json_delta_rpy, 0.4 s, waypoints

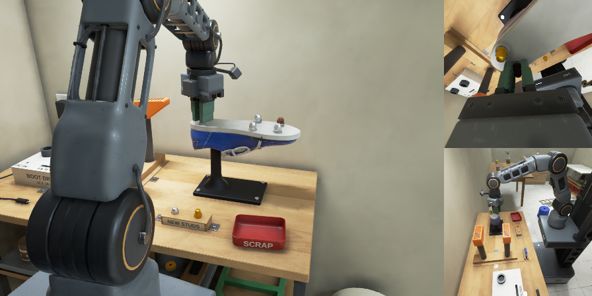R 525 83 951, -1 0 -100, -34 -94 1, 15. Base. Camera -197 -277 1203, 85 36 -39, 39 -92 -1

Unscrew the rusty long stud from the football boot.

{"arm": {"position": {"x": -0.3, "y": 0.0, "z": -0.2}, "rotation": {"roll": 0.1, "pitch": 0.1, "yaw": -0.1}, "grip": 0.31}}
